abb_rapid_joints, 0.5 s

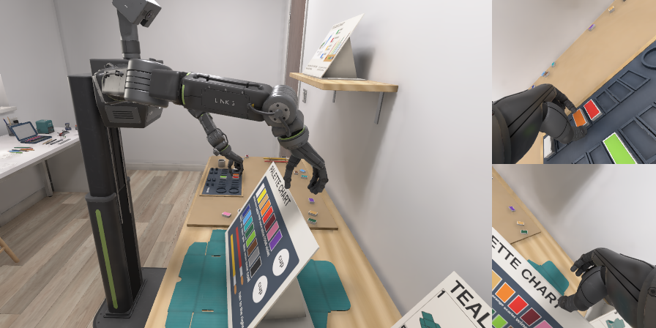R joints 103 56 -116 50 119 -58 -25, 608 -491 291, -16 1 -99, 97 21 -15, 47, tips 13 9 104, 18 69 105, 3 69 105, -11 69 102, -23 71 91. L joints 39 51 -83 113 7 -63 83, 436 173 33, 2 0 -100, -100 -1 -2, 15, tips 13 -19 104, 13 -57 105, 6 -38 52, -9 -35 47, -18 -35 43. Torso joints 867. Base. Camera 478 -1075 563, 0 93 -36, 100 1 3
T_ROB_R: MoveAbsJ [102.8,56.3,-115.7,49.8,118.7,-57.9,-24.8], vmax, fine, tool0;
T_ROB_R: g_MoveTo 46.6;
T_ROB_R: Set_thumb [12.6,9.4,104.5];
T_ROB_R: Set_index [17.7,68.7,105.2];
T_ROB_R: Set_middle [3.4,68.5,105.2];
T_ROB_R: Set_ring [-10.5,68.8,102.1];
T_ROB_R: Set_little [-23.0,70.8,91.5];
T_ROB_L: MoveAbsJ [38.7,50.8,-82.9,113.3,6.9,-63.1,82.6], vmax, fine, tool0;
T_ROB_L: g_MoveTo 15.4;
T_ROB_L: Set_thumb [13.2,-19.4,104.2];
T_ROB_L: Set_index [13.0,-56.8,105.2];
T_ROB_L: Set_middle [5.7,-38.1,52.2];
T_ROB_L: Set_ring [-8.8,-35.3,46.9];
T_ROB_L: Set_little [-18.4,-35.3,42.6];
Set_torso [866.9];
Set_base [0.0,0.0,0.0];

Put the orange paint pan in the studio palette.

T_ROB_R: MoveAbsJ [102.9,56.4,-115.7,50.0,118.6,-57.9,-24.7], vmax, fine, tool0;
T_ROB_R: g_MoveTo 46.5;
T_ROB_R: Set_thumb [12.5,9.7,104.5];
T_ROB_R: Set_index [17.6,68.8,105.1];
T_ROB_R: Set_middle [3.5,68.7,105.2];
T_ROB_R: Set_ring [-10.5,69.4,101.7];
T_ROB_R: Set_little [-22.7,70.3,91.4];
T_ROB_L: MoveAbsJ [38.5,50.9,-82.9,113.7,6.5,-63.3,82.8], vmax, fine, tool0;
T_ROB_L: g_MoveTo 20.4;
T_ROB_L: Set_thumb [13.1,-16.7,104.0];
T_ROB_L: Set_index [12.6,-60.1,105.1];
T_ROB_L: Set_middle [5.8,-38.1,52.1];
T_ROB_L: Set_ring [-9.0,-35.4,46.7];
T_ROB_L: Set_little [-18.0,-35.3,42.5];
